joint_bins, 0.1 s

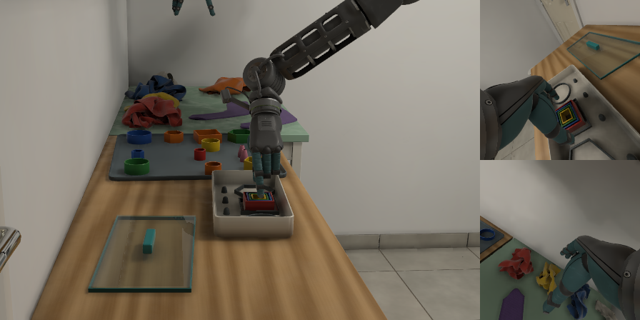R joints 47 86 -62 137 -135 61 -118, 432 -299 349, 1 1 -100, 100 0 1, 96, tips 15 -12 123, 21 106 124, 4 106 125, -13 107 122. L joints -10 67 -28 88 22 -66 120, 334 616 58, 0 0 -100, -5 -100 0, 55, tips 15 1 125, 15 -94 126, 6 -43 72, -10 -40 64. Torso joints 545. Base. Camera 508 1805 447, -11 -96 -27, -99 11 2

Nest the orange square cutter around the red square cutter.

128 128 128 128 128 128 128 255 128 128 128 128 128 128 128 128 128 128 128 128 125 131 127 141 122 125 128 143 128 128 128 128 128 128 128 128 128 128 128 128 128 128 128 128
